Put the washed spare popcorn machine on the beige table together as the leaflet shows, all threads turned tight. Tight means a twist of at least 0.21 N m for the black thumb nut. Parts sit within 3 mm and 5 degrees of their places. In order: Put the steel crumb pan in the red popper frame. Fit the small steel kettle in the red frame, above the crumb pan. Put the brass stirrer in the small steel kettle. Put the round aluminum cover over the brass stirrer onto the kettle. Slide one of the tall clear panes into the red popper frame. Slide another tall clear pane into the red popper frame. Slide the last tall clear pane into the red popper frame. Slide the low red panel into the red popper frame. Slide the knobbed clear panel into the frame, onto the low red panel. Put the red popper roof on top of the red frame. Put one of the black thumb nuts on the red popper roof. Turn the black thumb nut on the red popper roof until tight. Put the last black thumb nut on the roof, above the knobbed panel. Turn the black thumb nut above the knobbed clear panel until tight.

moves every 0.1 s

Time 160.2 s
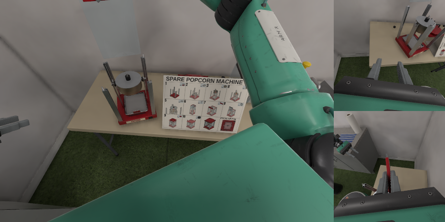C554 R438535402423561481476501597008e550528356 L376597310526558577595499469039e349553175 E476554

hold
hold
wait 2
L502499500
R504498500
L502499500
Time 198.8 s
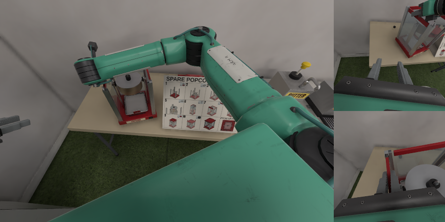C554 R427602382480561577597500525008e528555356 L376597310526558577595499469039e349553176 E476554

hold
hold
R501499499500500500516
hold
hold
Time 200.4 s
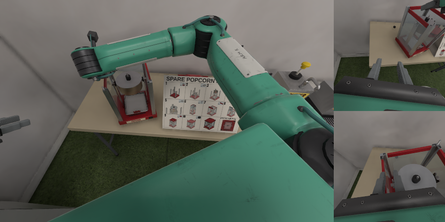C554 R436590377482563576597499523020e535548358 L376597310526558577595499469039e349553177 E476554

R555498499495503497500
R559498499495503497500e547495505
R559498499494503497500
R559499500494504497500
R558499500495504497500
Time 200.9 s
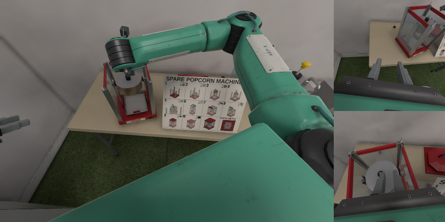C554 R466590376490571570598497518020e561547360 L376597310526558577595499469039e348553176 E476554

R558499500495503497500
R558499500494503497500e550496491
R559500499494504497500
R558500499495504498500
R558501499495503498500
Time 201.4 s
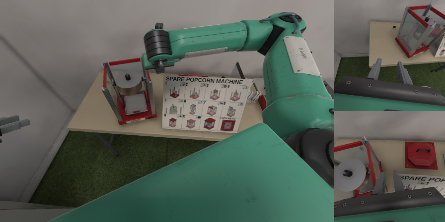C554 R496589376497577563599494513020e590546355 L376597310526558577595499469039e348553176 E476554

R559501499494503497500
R558501499494504497500e551500475
R557501499494504498500e550499471
R557501499495503498500
R558501499495503497500
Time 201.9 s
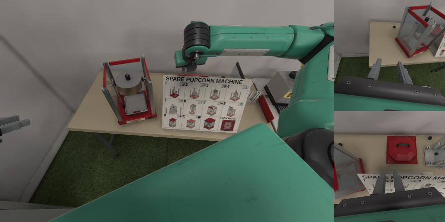C554 R527590376504583555599491508020e617547340 L376597310526558577595499469039e348553176 E476554

R558500499494503497500
R557501499494504498500
R557501499495504498500
R557501498495503498500
R557500498494503498500
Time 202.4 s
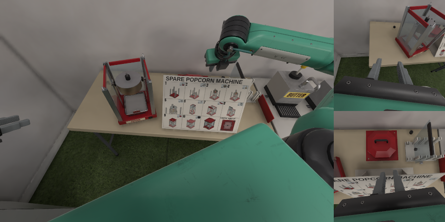C554 R558591375510588546599487503020e639551318 L376597310526558577595499469039e348553177 E476554

R557500499494503498500
R557501499495503498500
R557501498495504498500
R557500498495504498500
R557500498494503498500
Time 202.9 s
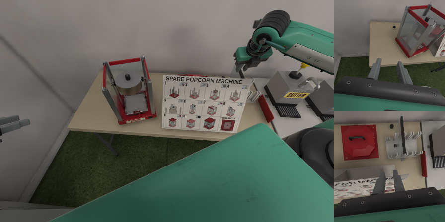C554 R589592375515592535599484498020e650554296 L376597310526558577595499469039e348553177 E476554

R556500498494503498500e508506472
R555502499495503498500e506508476
R552513499495503498500
R546526498496503498500
R539537498496502498500
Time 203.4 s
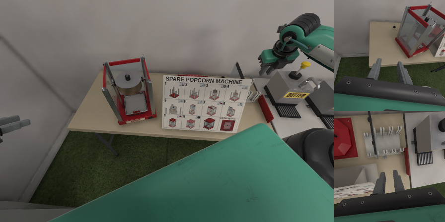C554 R617599374519595525598481495020e654556282 L376597311526558577595499469039e348553177 E476554

R534541499497502499500
R533544499497502499500e501501492
R533545498497502499500
R532544498497502499500
R532544498497502499500
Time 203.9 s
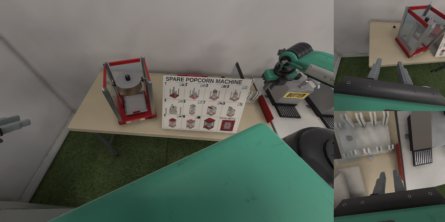C554 R635623374522596517598479493020e655556279 L376597311526558577595499469039e347553177 E476554

R531544498498501499500
R531543498497502499500e498500507
R528538498e498502510
R523530499498501500500e497502511
R513517499
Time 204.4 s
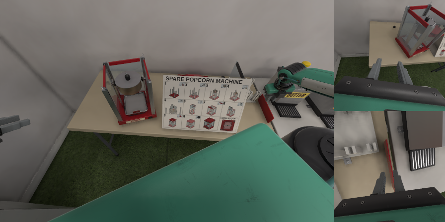C554 R651644373523597512597478491020e654555283 L376597311526558577595499469039e347553177 E476554

hold
hold
hold
hold
R500499499
R498499499
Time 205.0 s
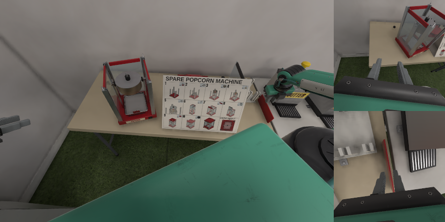C554 R652646374523597512597478491020e654555284 L376597311526558577595499469039e347553177 E476554

hold
hold
hold
R503510503
R506521506500500499500
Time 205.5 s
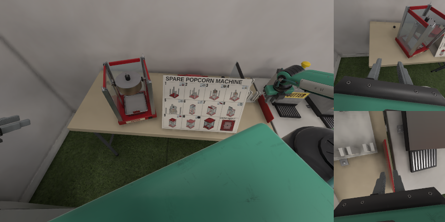C554 R652647374523597512597478491020e653555285 L376597311526558577595499469039e348553177 E476554

R507524506
R506519504
R504513501501500500500
R502508500
R501503499
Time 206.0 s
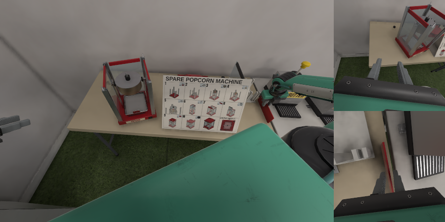C554 R654657376524596512597477491020e651555292 L376597311526558577595499469039e347553177 E476554

hold
hold
R500499499500500500497
hold
R500499499500500500497
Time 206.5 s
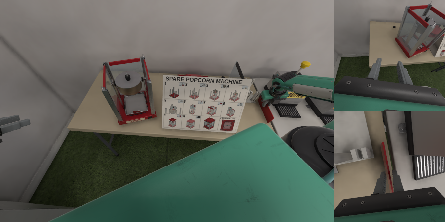C554 R654658376524596512597477491014e651555292 L376597311526558577595499469039e347553177 E476554

hold
R499498500500500500497
hold
R500499499500500500497
hold
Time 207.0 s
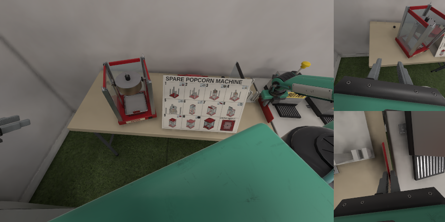C554 R654657376524596512597477491007e651555292 L376597311526558577595499469039e348553177 E476554

R500499499500500500497
R500499499
hold
hold
R500485499
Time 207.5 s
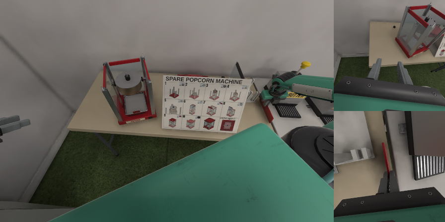C554 R654657376524596512597477491003e651555292 L376597311526558577595499469039e347553177 E476554

R500472499501500500507
R500465499
R500465498500500500500e504502484
R499463499e503504488
R497462499e503502488
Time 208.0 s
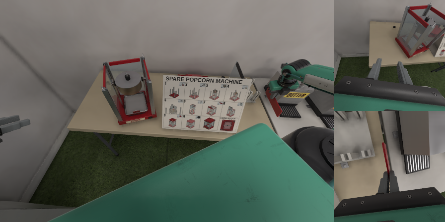C554 R654638376524596512597477491003e654556284 L376597311526558577595499469039e347553177 E476554

R490461499500497500500e502502491
R480461497500494500500
R470460496500492501500
R463461495500491501500
R460462496500489501500
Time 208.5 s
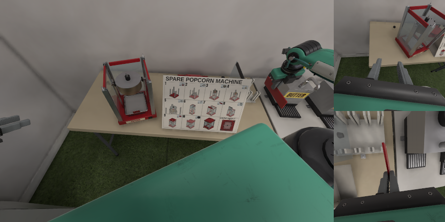C554 R640618375521597515597478504003e655556278 L376597311526558577595499469039e347553177 E476554

R461462496499489502500
R461461495499489502500e499503505
R460461495500489502500e498503509
R460461495500489501500e497500514
R460461495499490501500e496499518
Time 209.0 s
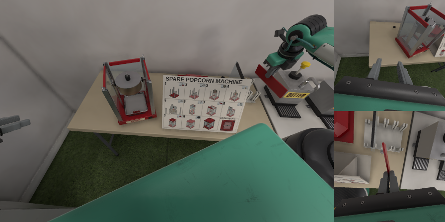C554 R620599373516597519595480523003e654556281 L376597311526558577595499469039e347553177 E476554

R460463495499490502500e496499519
R458465496500489502500e493498524
R454477494499487501500
R448488493499485501500
R445495493499485502500
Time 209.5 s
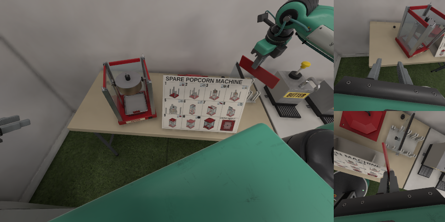C554 R593585370508598520587483547003e651555293 L376597311526558577595499469039e348553177 E476554

R445497493499485502500
R445498494499485502500
R445498493499485502500
R445497493499485502500
R445497492498485502500
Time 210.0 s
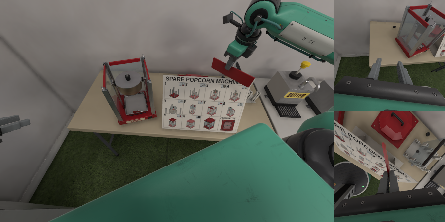C554 R566584368501598519573486567003e643551311 L376597310526558577595499469039e348553177 E476554

R445497493498485502500e475490537
R445498493499485502500
R445497492499485501500
R445497492498485501500
R446497493498485502500
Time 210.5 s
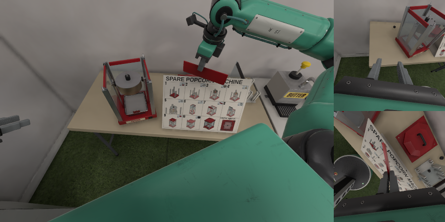C554 R536583364494599515551490585003e627546331 L376597310526558577595499469039e348553177 E476554

R446498492499485502500e461491533
R446497492499485501500e458490532
R446497492498485501500e453493531
R446498492498485501500e452495528
R446498492499485501500e451495525
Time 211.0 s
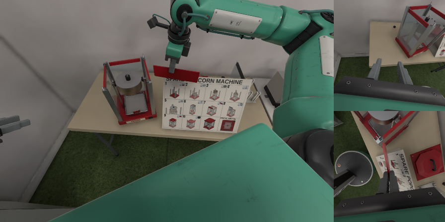C554 R503582360488599509523494597003e604542348 L376597310526558577595499469039e348553176 E476554

R446499492499485501500e450495522
R447499492498485501500
R447499492498485501500
R447500493498485501500
R447500493498484500500
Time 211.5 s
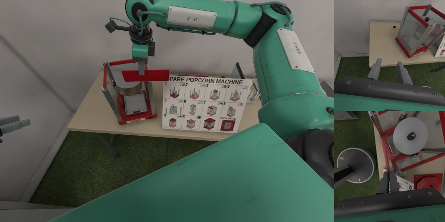C554 R477582357487599502497498600003e576541358 L376597310526558577595499469039e348553176 E476554

R449499493499485500500
R456499493499488501500
R466500494499490501500
R481500497500494501500
R492500499500497500500
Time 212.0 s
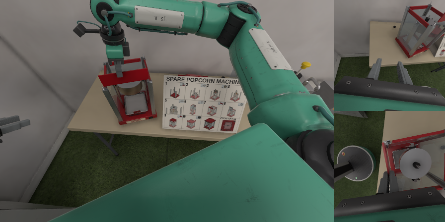C554 R455583354487599497476500597003e555542360 L376597310526558577595499469039e349553176 E476554

R499499499
hold
hold
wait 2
R502499500
R504499500
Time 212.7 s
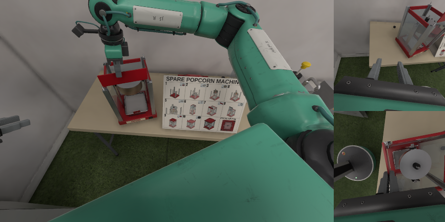C554 R455583354487599497475500597003e553542359 L376597310526558577595499469039e348553176 E476554

hold
hold
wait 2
R501501500
R502503500500500501500
R502504500
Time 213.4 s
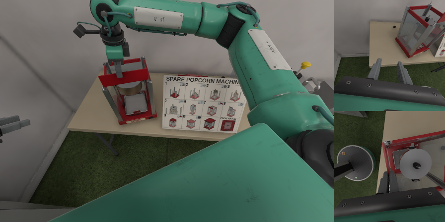C554 R455583354487599497475500597003e554542360 L376597310526558577595499469039e349553176 E476554

R502504500
R502504500
R502504500
R502504501
R502504500500500501500
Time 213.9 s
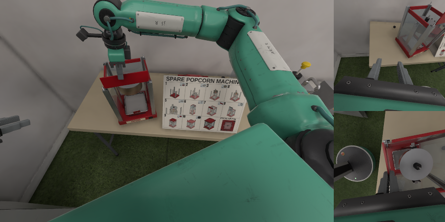C554 R455586355486599497475500597003e555544360 L376597310526558577595499469039e348553176 E476554

R501504500
R501504500
R501504499
R502504499
R502504500
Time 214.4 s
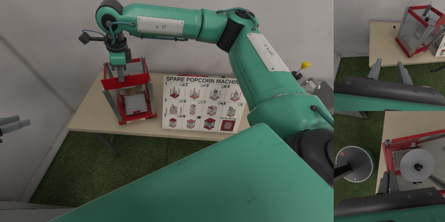C554 R455589355486599497476500597003e555545360 L376597310526558577595499469039e348553176 E476554

R502504500
hold
R501500499
Re500498500
hold
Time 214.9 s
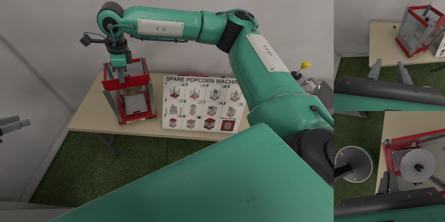C554 R455590355486599497476500597003e555546360 L376597310526558577595499469039e348553176 E476554

hold
R502514499
R502529499
R502536500501500500500
R502535500504500500500
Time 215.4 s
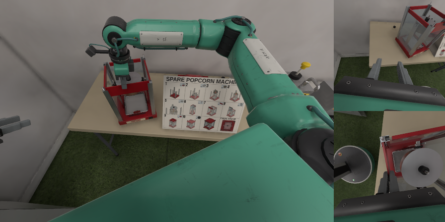C554 R456599355486599497475499597003e556551360 L376598310526558577595499469039e348553176 E476554

R501535500509500502500
R501535500513500504500
R502535501515500504507
R502535501515500504500
R501536500513500504507e497514499
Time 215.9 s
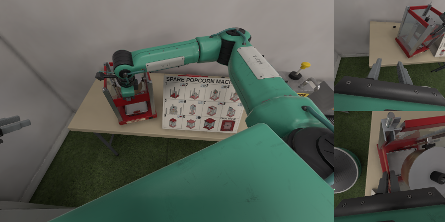C554 R456620355481596519476476594007e557558360 L376598310526558577595499469039e348553177 E476554

R502536500510500503507e497515499
R502535500506500501500
R501535500502500501507
R501535500
R501533500
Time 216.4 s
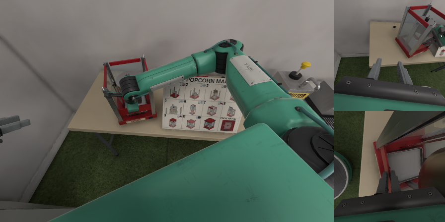C554 R456637355478594528477467592008e556568359 L376597310526558577595499469039e348553177 E476554

R501525500
R501516500501500500507
R501509500
R501506500
R501504500
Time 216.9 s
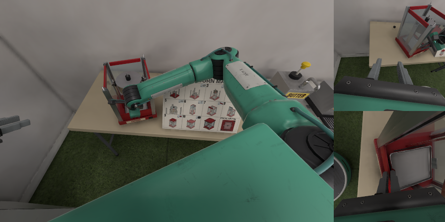C554 R456648355479593528477467592007e555573359 L376597310526558577595499469039e348553177 E476554

R501503500
R501504500
hold
hold
R501499500
hold
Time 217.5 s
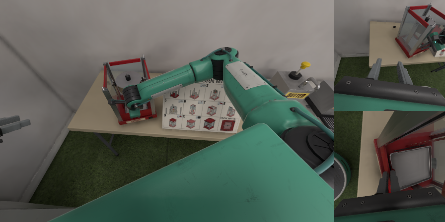C554 R456648355479593529477467591007e555573359 L376597310526558577595499469039e348553177 E476554

hold
hold
R501499499500500500500
hold
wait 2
R501499500500500500511
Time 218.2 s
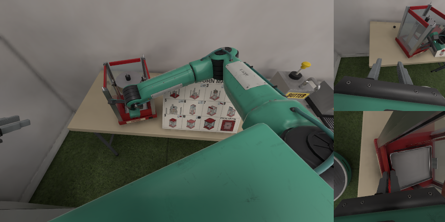C554 R456648355479594528477467592007e555573358 L376597310526558577595499469039e348553176 E476554

hold
hold
hold
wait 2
R501491499
R501481497
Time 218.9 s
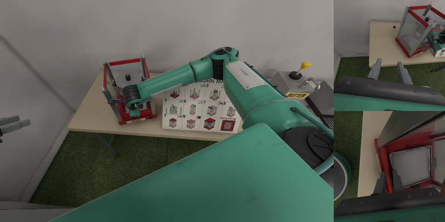C554 R456648355479594528477468592018e555572359 L376597310526558577595499469039e348553176 E476554

R503474491
R505471484
R508468481
R509467482500500500514
R511466489500502501500
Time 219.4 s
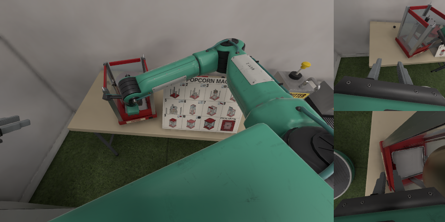C554 R458633349479594528477467592019e557565360 L376597310526558577595499469039e348553176 E476554

R514464497499504502500
R518458504498506502500e521478501
R521452507498507502500e523473500
R522449508498507503500e525474498 Le499500502
R522451508498507503500e528478497
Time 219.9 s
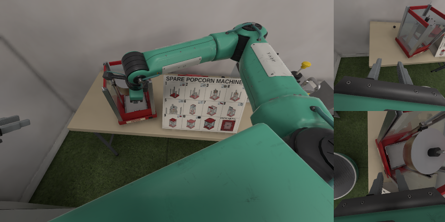C554 R466610349478593528487469594032e568552360 L376597310526558577595499469039e348553176 E476554

R526455510498508503500e531481495
R532462513498511504500e535484492
R539476517498513506500
R545489520497515507500
R548498520497516507500
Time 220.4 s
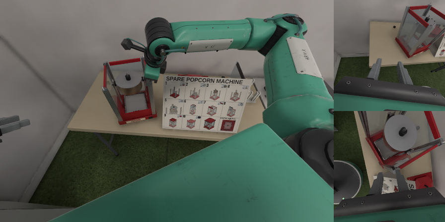C554 R485591357474592529512473596032e591547354 L376597310526558577595499469039e348553176 E476554

R549500521498517507500
R548500521499516507500
R548501521500516507500e549506471
R548501521500516507500e545504469
R549501521500517507500e542504467
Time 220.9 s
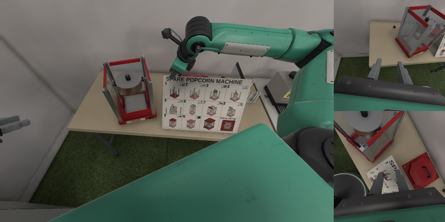C554 R511592369472589535543479588032e618551340 L376597310526558577595499469039e348553176 E476554

R549501521501517508500e539505465
R548501521502516508500e535504464
R548500521502516507500
R548500521502516507500
R548500522503516507500
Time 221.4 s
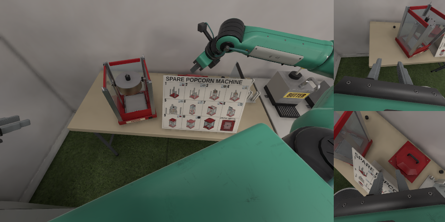C554 R536593381472584546570485570032e637553320 L376597310526558577595499469039e348553177 E476554

R549501522504516507500
R548504521504516506500
R548507521504516506500
R549509522505517506500
R550510522505517506500
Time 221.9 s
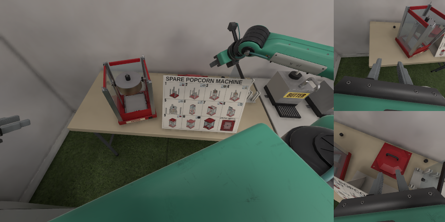C554 R563596393478577560589491544032e647553303 L376597310526558577595499469039e348553177 E476554

R549511521505516505500
R549511521506516505500
R550512521506516504500e506501486
R550513521506516504500e504502490
R549515521507516504500e503502494
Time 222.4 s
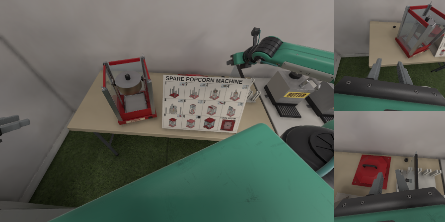C554 R590602405492569572599496515032e651552293 L376597310526558577595499469039e348553177 E476554

R548517520507516503500
R543517517506514502500
R534514514505512502500
R520507508503507501500
R507502501
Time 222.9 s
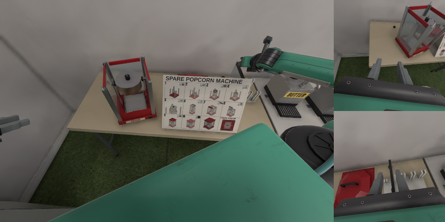C554 R610610414506562579600500492032e651552293 L376597310526558577595499469039e348553177 E476554

hold
hold
hold
hold
R499499499
R498499499
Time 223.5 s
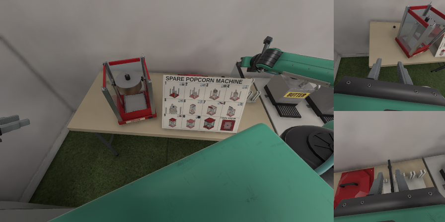C554 R609610413506562579600500492032e651552293 L376597310526558577595499469039e348553177 E476554

hold
hold
hold
R501506506
R503513513
R502516514
